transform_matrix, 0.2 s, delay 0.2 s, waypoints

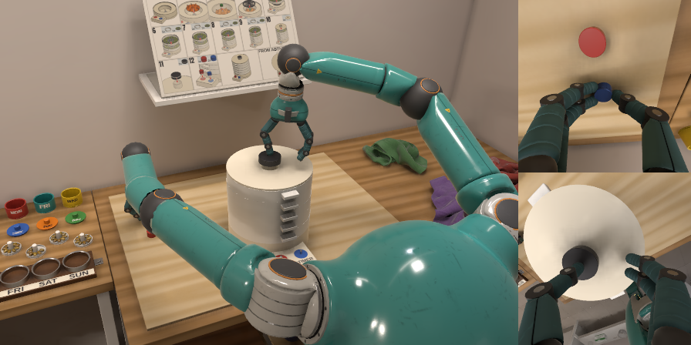R 508 14 279, 2 2 -100, -50 -86 -3, 59, tips 0 -39 146, 12 38 147, -12 37 146. L 715 342 28, 23 -6 -97, 26 97 0, 18, tips 0 18 145, 12 -17 146, -12 -17 146. Base. Camera -452 499 874, 78 -34 -52, -39 -92 1
right matrix: 0.864 -0.503 0.022 0.508 -0.503 -0.864 0.024 0.014 0.007 -0.032 -0.999 0.279; gripper: 0.059; thumb: 0.000 -0.039 0.146; index: 0.012 0.038 0.147; middle: -0.012 0.037 0.146
left matrix: -0.939 0.257 0.229 0.715 0.249 0.966 -0.064 0.342 -0.238 -0.003 -0.971 0.028; gripper: 0.018; thumb: 0.000 0.018 0.145; index: 0.012 -0.017 0.146; middle: -0.012 -0.017 0.146
base: 0.000 0.000 0.000

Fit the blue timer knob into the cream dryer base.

right matrix: 0.863 -0.504 0.009 0.510 -0.504 -0.864 -0.004 0.014 0.010 -0.001 -1.000 0.274; gripper: 0.061; thumb: 0.000 -0.040 0.146; middle: -0.012 0.038 0.146
left matrix: -0.919 0.324 0.224 0.713 0.314 0.946 -0.080 0.338 -0.238 -0.003 -0.971 0.038; gripper: 0.003; thumb: 0.000 0.009 0.142; index: 0.012 -0.013 0.145; middle: -0.012 -0.011 0.144
